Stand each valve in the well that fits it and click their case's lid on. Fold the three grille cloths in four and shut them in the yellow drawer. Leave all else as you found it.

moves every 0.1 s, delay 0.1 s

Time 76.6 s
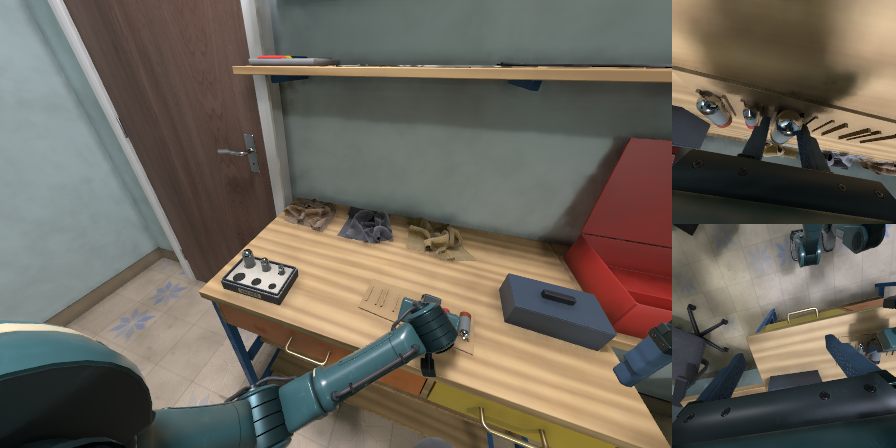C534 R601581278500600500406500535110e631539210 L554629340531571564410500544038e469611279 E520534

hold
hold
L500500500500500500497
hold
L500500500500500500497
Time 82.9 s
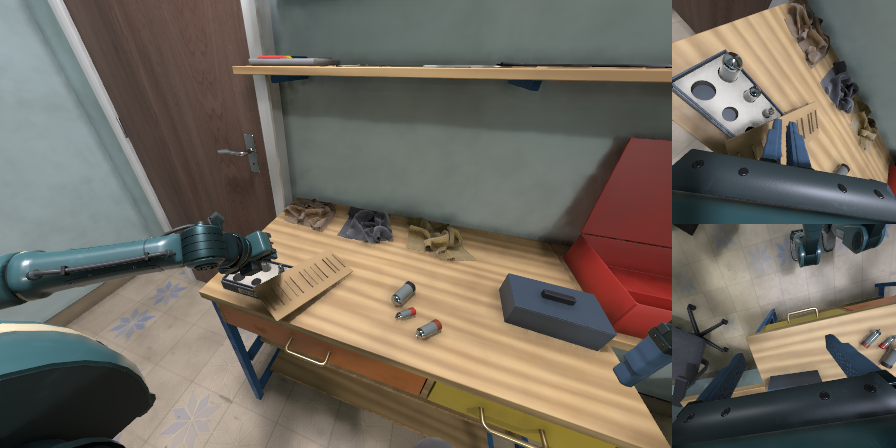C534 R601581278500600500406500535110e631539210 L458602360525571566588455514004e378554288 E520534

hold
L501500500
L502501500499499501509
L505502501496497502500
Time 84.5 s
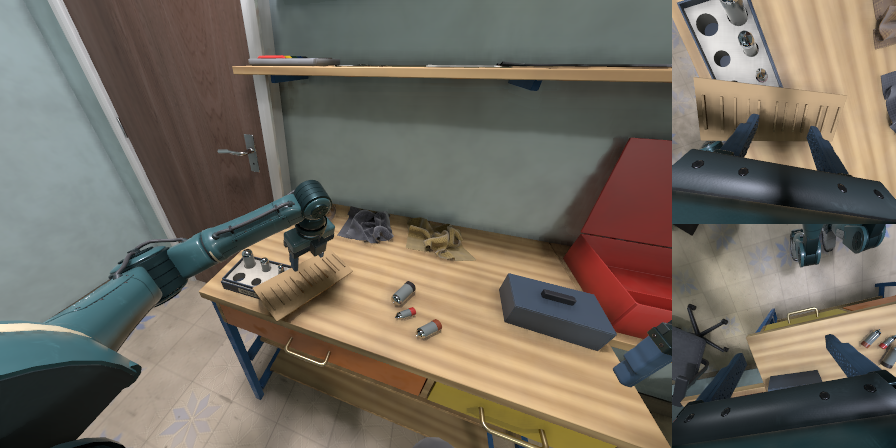C534 R601581278500600500406500535110e631539210 L482611364484597518577501564074e425573320 E520534

L510511505491493504500e523488511
L507509504494495503500e516492506
L504506503497497501500
L501502501499499500500
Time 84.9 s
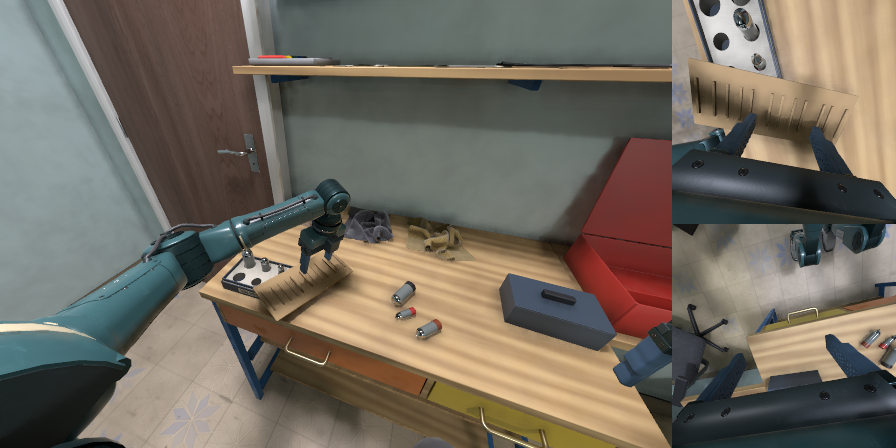C534 R601581278500600501406500535110e631539210 L485615366478597507571511570074e433569323 E520534

L500501500
hold
L500500500500500500500
hold
L499501500
L499503500
L499507501
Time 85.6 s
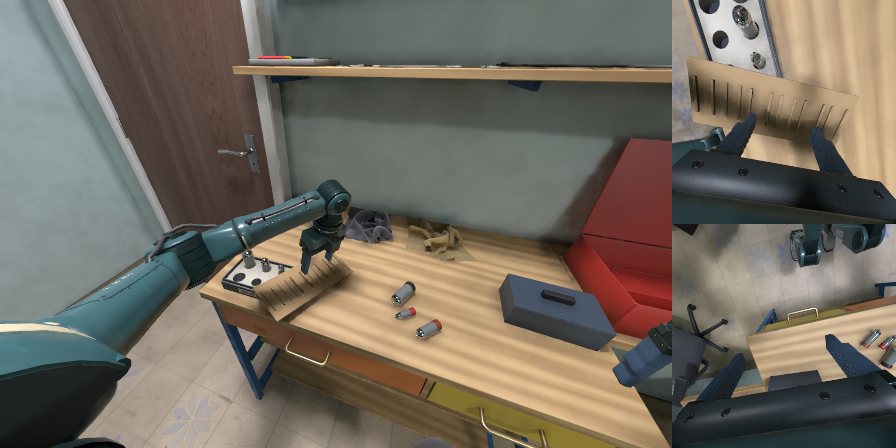C534 R601582278500600500406500535110e631539210 L485615366478597506571511570074e433570323 E520534

L498511501
L498514501500499500500
L497515501
L498514501
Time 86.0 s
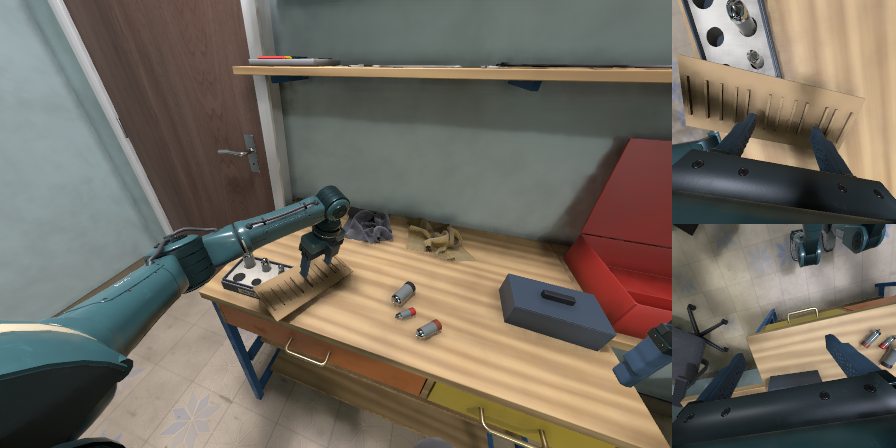C534 R601582278500600500406500535110e631539210 L484620366478597506570511571074e433572322 E520534

L498511501
L498508501
L498507501
L499506500
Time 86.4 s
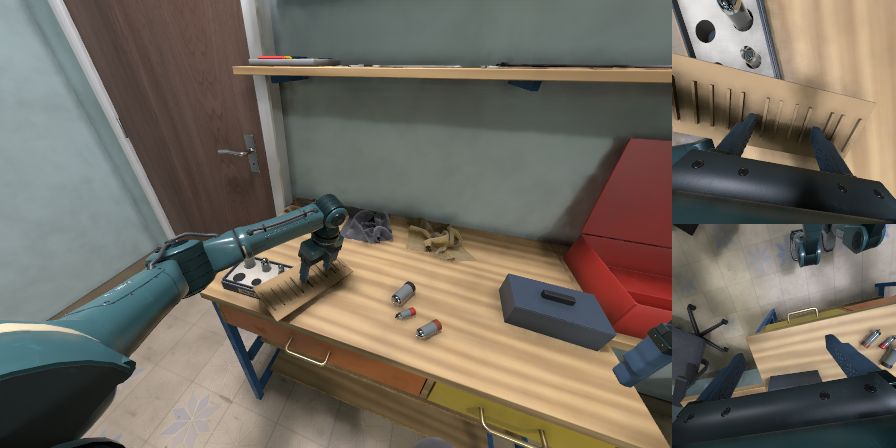C534 R601582278500600500406500535110e631539210 L483625367478597506570511571074e433573321 E520534

hold
L500501500
hold
hold
hold
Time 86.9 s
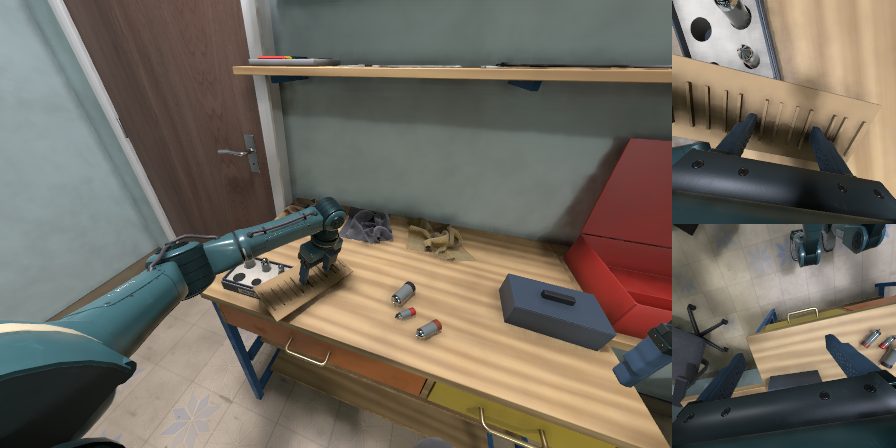C534 R601582278500600500406500535110e631539210 L483626367478597506570511571074e433574321 E520534

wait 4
L500500500500499500495
hold
L500500500500500500495
L500500500500501500495
L500500500500500500495
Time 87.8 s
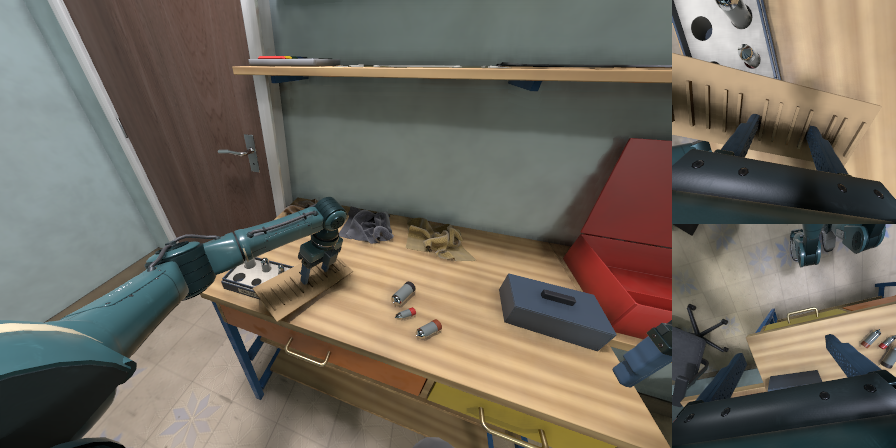C534 R601582278500600500406500535110e631539210 L483626367478597506570511571064e433574321 E520534

L500500500500500500495
L500500500500500500495
hold
hold
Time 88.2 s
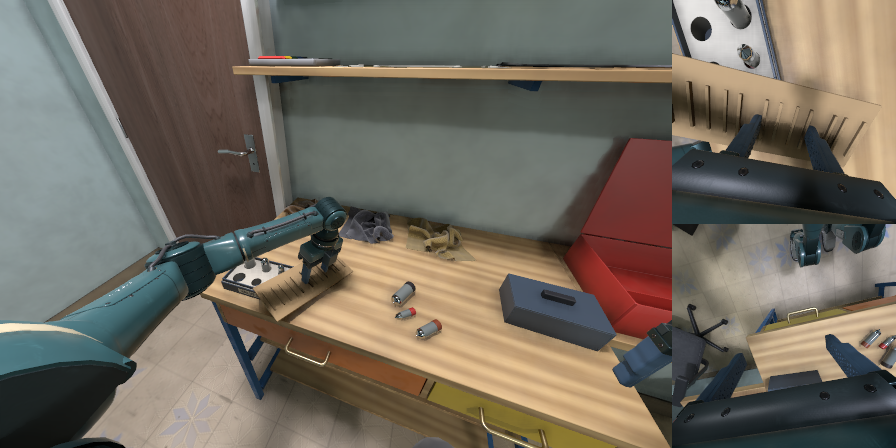C534 R601582278500600500406500535110e631539210 L483626367478597506570511571060e433574321 E520534

L500500500500500500495
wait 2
L501499500
L501498500
L503495500500500499500
L504492499500500498500
L506490499499498496500
L508490499498497493500
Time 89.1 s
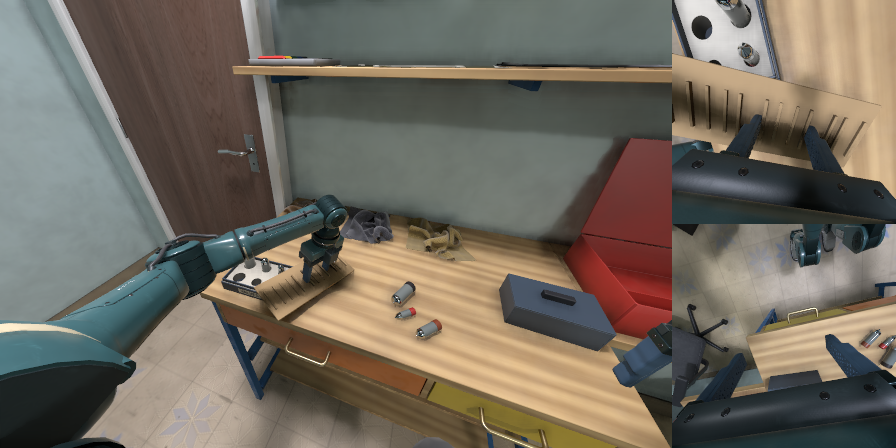C534 R601582278500600500406500535110e631539210 L484624366480598506570510571060e433573321 E520534

L510491500498495491500
L510492502498493490500
L509494503498491491500
L507495504498489492500
